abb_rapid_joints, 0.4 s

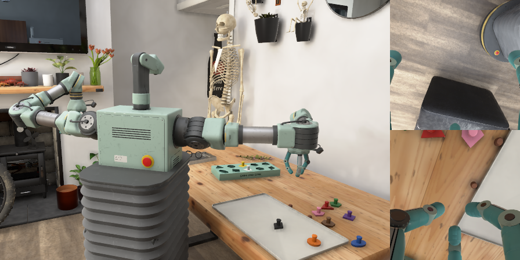R joints 47 93 -45 96 -125 113 21, 344 -591 150, 0 0 -100, -59 80 0, 32, tips 0 -24 146, 21 12 146, -21 12 147. L joints 154 89 -120 121 -145 165 -128, 282 461 284, -1 0 -100, 0 -100 0, 142, tips 0 82 147, 71 -41 147, -71 -41 147. Torso joints 307. Base. Camera -1037 -481 609, 95 25 -21, 25 -97 2
T_ROB_R: MoveAbsJ [47.4,92.6,-44.7,95.9,-125.1,112.9,20.7], vmax, fine, tool0;
T_ROB_R: g_MoveTo 31.7;
T_ROB_R: Set_thumb [0.0,-24.0,146.3];
T_ROB_R: Set_index [20.6,12.0,146.0];
T_ROB_R: Set_middle [-20.7,11.5,146.7];
T_ROB_L: MoveAbsJ [153.7,89.2,-119.7,121.4,-144.7,164.7,-127.7], vmax, fine, tool0;
T_ROB_L: g_MoveTo 142.1;
T_ROB_L: Set_thumb [0.0,82.0,146.6];
T_ROB_L: Set_index [71.1,-41.0,146.5];
T_ROB_L: Set_middle [-71.1,-41.0,146.5];
Set_torso [307.3];
Set_base [0.0,0.0,0.0];

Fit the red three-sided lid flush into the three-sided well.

T_ROB_R: MoveAbsJ [47.4,92.7,-44.7,95.9,-125.0,112.8,20.7], vmax, fine, tool0;
T_ROB_R: g_MoveTo 31.6;
T_ROB_R: Set_thumb [0.0,-24.0,146.1];
T_ROB_R: Set_index [20.6,11.9,146.1];
T_ROB_R: Set_middle [-20.6,11.5,146.8];
T_ROB_L: MoveAbsJ [153.8,89.2,-119.6,121.6,-144.7,164.7,-127.6], vmax, fine, tool0;
Set_base [-0.5,-0.4,0.0];
